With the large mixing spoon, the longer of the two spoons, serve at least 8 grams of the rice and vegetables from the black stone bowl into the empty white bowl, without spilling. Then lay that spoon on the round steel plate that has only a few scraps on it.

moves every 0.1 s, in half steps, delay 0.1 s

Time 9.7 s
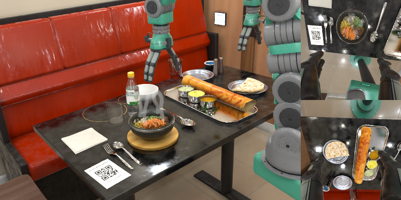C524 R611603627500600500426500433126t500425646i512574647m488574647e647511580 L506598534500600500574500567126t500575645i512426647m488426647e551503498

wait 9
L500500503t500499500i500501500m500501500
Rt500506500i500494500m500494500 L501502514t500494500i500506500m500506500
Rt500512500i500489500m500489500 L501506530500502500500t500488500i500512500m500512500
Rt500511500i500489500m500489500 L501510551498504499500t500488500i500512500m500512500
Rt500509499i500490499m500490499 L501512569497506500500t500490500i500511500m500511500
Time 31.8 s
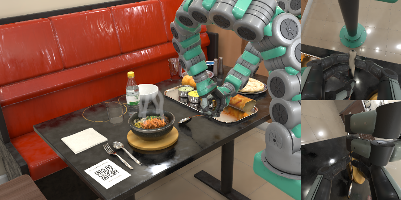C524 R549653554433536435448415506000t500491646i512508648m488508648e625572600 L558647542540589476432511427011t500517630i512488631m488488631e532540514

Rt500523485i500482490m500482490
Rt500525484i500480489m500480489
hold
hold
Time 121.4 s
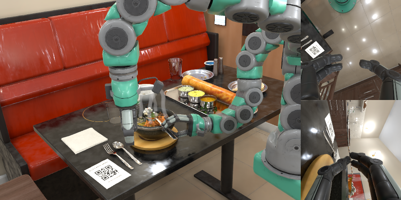C524 R506651525403490479511401497000t500492645i512505644m488507647e592601561 L483594413500600500508500400035t500527629i512474631m488474630e546518410

R510496488515492507500e504504511
R508498488513494506500e505504510
R507498492510496504500
R504498495506496502500
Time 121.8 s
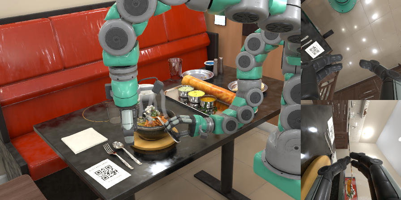C524 R508651523404489474515402489000t500492645i512505645m488506647e592602562 L483594413500600500508500400035t500527629i512474631m488474630e546518410

R501498498
hold
hold
hold
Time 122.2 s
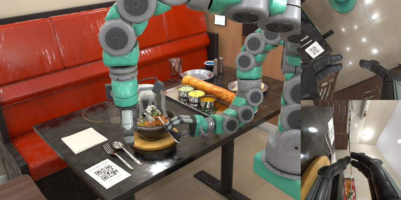C524 R509651523405488473516402488000t500492645i512505645m488506647e592601562 L483594413500600500508500400035t500527629i512474631m488474630e546518410

hold
hold
hold
R506500502500494500500
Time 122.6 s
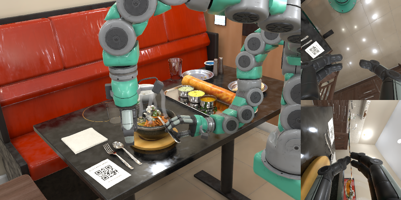C524 R509651523405488473516402488000t500492645i512505645m488506647e592601562 L483594413500600500508500400035t500527629i512474631m488474630e546518410

R515500505500488500500
R523502507497482500500
R529504504497478500500
R530504499498482499500
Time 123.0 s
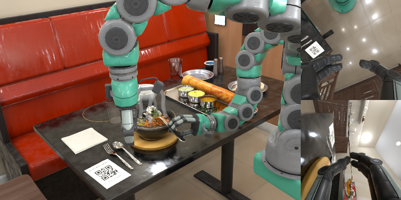C524 R514651524408488462517402492000t500492645i512505645m488506647e594601569 L483594413500600500508500400035t500527629i512474631m488474630e546518410

R528504490500486500500
R522502484500490500500
R519502482500494500500
R517500478
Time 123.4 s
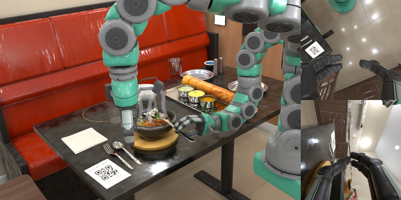C524 R518652521411488456516402493000t500492645i512505645m488506647e594601571 L483594413500600500508500400035t500527629i512474631m488474630e546518410

R515500476
R517498475
R519496472
R521494470500498500500
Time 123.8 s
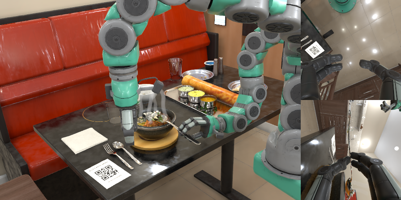C524 R522651516411488455516402493000t500492645i512505645m488506647e595601569 L483594413500600500508500400035t500527629i512474631m488474630e546518410

R521492470e507496492
R526488467501496498500
R533484465503496497500
R544478474502494494500
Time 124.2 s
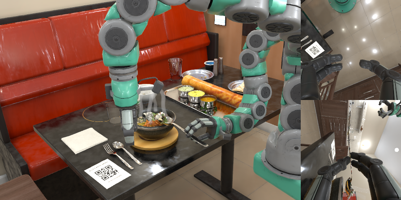C524 R528649509412490454515401493000t500492645i512505645m488506647e596600566 L483594413500600500508500400035t500527629i512474631m488474630e546518410

R550472488502492494500
R555464516505488494500
R559460538505486494500
R559460551507488492500e560430550
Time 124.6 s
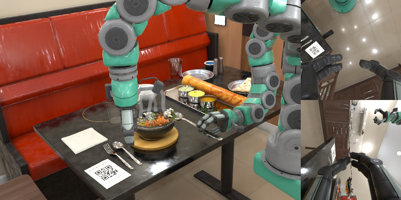C524 R539642509414495449511401491000t500492645i512505645m488506647e602590568 L483594413500600500508500400035t500527629i512474631m488474630e546518410

R554460560505488494500t500524486i500478487m500487494
R541468572
R523478583501496498500
R513484588
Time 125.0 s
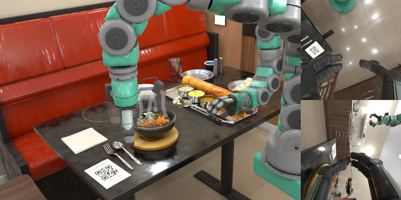C524 R550635523418500443508401489000t500492645i512505645m488506647e615576578 L483594413500600500508500400035t500527629i512474631m488474630e546518410

R509484590
R496488587500506500500
R480490584502514501500e530496539
R467492580502518501500
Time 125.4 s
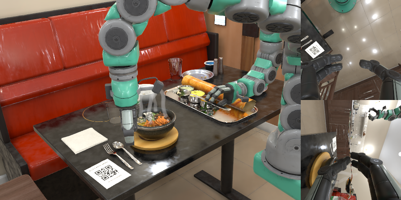C524 R550632542417500445507401489000t500492645i512505645m488506647e622571588 L483594413500600500508500400035t500527629i512474631m488474630e546518410

R459496581500520500500
R455498580500522500500
R450498579500522500500
R445498579501520498500
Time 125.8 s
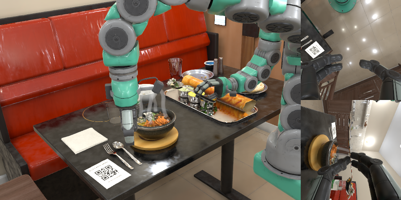C524 R540631560410500457506401488000t500492645i512505645m488506647e625572594 L483594413500600500508500400035t500527629i512474631m488474630e546518410

R442500579501520498500
R442502579501520498500e488512514
R439500579501518498500e487514512
R439504579501518498500e478514507
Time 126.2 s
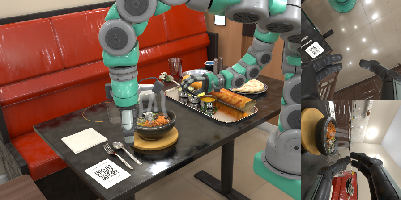C524 R526631579405501470503401487000t500492645i512505645m488506647e621574599 L483594413500600500508500400035t500527629i512474631m488474630e546518410

R438504581501520498500e472516502
R436504571498520499500
R429506563497520500500
R426516549496520499500
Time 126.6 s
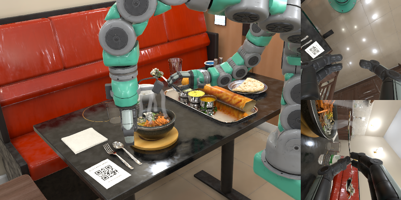C524 R513632594402501480501401487000t500492645i512505645m488506647e616577599 L483594413500600500508500400035t500527629i512474631m488474630e546518410

R422520541494520498500
R422518535493520496500
R426514534493520499500
R445514527496516499500
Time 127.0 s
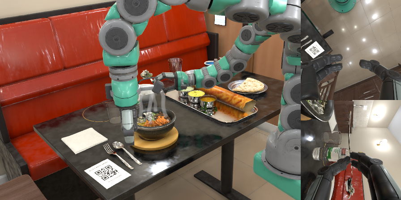C524 R494637604400502493498400493000t500492645i512505645m488507647e601586594 L483594413500600500508500400035t500527629i512474631m488474630e546518410

R464508517496512499500
R481502507
R493502499500504500500
hold
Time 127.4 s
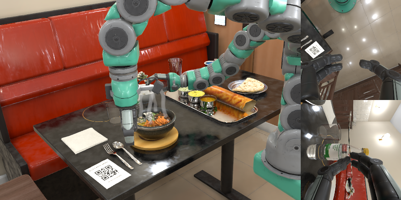C524 R489638607400503498497400495000t500492645i512505645m488506647e597588591 L483594413500600500508500400035t500527629i512474631m488474630e546518410

hold
hold
hold
hold
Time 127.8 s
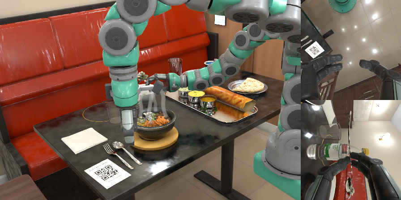C524 R489638607400503499497400495000t500492645i512505645m488506647e597588591 L483594413500600500508500400035t500527629i512474631m488474630e546518410

hold
R500498500496502499500
R499494502490502499500
R496488502481504497500
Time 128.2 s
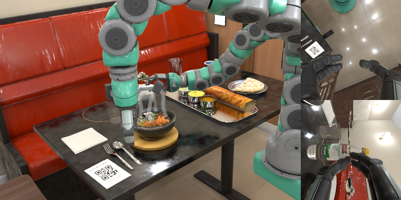C524 R489637607400503499497400498000t500492645i512505645m488506647e597587591 L483594413500600500508500400035t500527629i512474631m488474630e546518410

R496486505474506496500
R495482506469506497500
R494480510466506497500
R493482515464506498500
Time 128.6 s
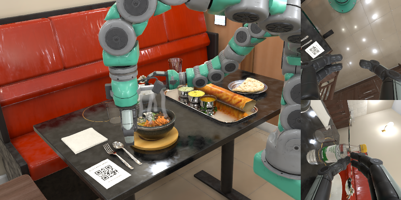C524 R488634608400506503494403522000t500492645i512505645m488507647e597582589 L483594413500600500508500400035t500527629i512474631m488474630e546518410

R496484517464508498500
R496486520464508495500
R494486522466508497500
R493486523466508497500
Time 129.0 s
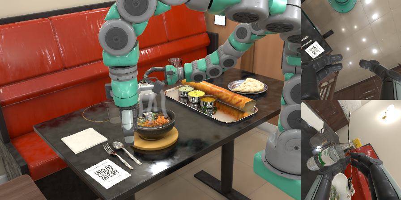C524 R487631612401510505494411545000t500492645i512505645m488506647e596580589 L483594413500600500508500400035t500527629i512474631m488474630e546518410

R492486525466510500500
R491484526468514504500
R491482526471520506500
R492480525472522510500
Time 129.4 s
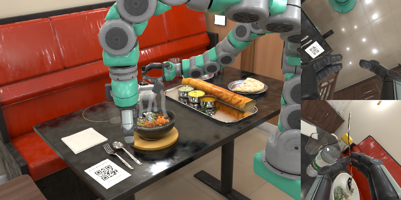C524 R485627619401511513501427569000t500492645i512505645m488507647e595577588 L483594413500600500508500400035t500527629i512474631m488474630e546518410

R492480525472522510500
R492482528472522510500
R493484526472522510500
R496488529472522510500
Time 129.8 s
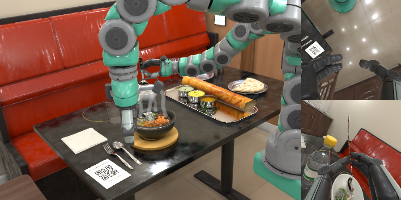C524 R483623625404507527518444581000t500492645i512505645m488507647e593577584 L483594413500600500508500400035t500527629i512474631m488474630e546518410

R496490529474522509500
R498490530472524508500
R499490531471524509500
R501490533472524510500i500479488m500486493
